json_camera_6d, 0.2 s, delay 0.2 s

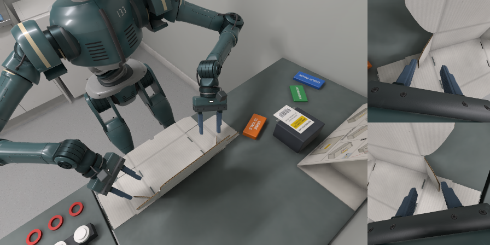R -159 199 660, 64 56 53, -36 82 -45, 52. L 93 26 759, 4 96 27, -99 7 -9, 52. Base. Camera 701, -11 -63 -77
{"right": {"position": [-0.159, 0.199, 0.660], "rotation": [0.682, -0.095, -0.725, -0.358, 0.821, -0.445], "gripper": 0.052}, "left": {"position": [0.093, 0.026, 0.759], "rotation": [0.111, 0.267, -0.957, -0.993, 0.073, -0.095], "gripper": 0.052}, "base": [0.000, 0.000, 0.000]}

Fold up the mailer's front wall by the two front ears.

{"right": {"position": [-0.198, 0.170, 0.665], "rotation": [0.819, -0.469, -0.330, 0.204, 0.776, -0.596], "gripper": 0.060}, "left": {"position": [0.077, -0.016, 0.773], "rotation": [-0.422, 0.350, -0.836, -0.895, -0.309, 0.323], "gripper": 0.060}, "base": [0.000, 0.000, 0.000]}
